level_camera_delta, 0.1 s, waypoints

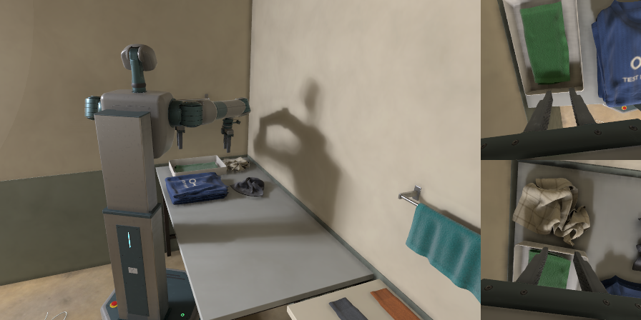R -83 739 2141, -3 100 9, 36 9 -93, 57. L -392 672 1999, -5 99 13, 36 14 -92, 38. Base. Camera 900, 1 36 93, 100 -2 0

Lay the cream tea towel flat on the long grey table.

R505527488495500498500 L500500500 B500500501
